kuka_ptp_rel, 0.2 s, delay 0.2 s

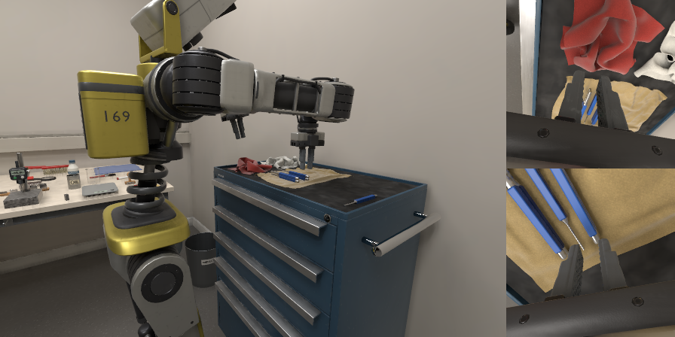R joints 86 11 -86 68 -95 91 -18, 519 -29 451, 0 0 -100, 97 -25 0, 19. L joints 124 66 -114 118 -77 76 -37, 410 248 547, 19 -16 -97, 98 8 18, 16. Torso joints 484. Base. Camera -117 -626 614, 55 81 -20, 83 -56 0

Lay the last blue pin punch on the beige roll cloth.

R: PTP_REL {A1 -0.40, A2 4.29, A3 0.21, A4 3.08, A5 0.08, A6 0.29, A7 7.05}
L: PTP_REL {A1 -0.01, A2 0.07, A3 -0.01, A4 -0.02, A5 0.00, A6 0.00, A7 -0.08}
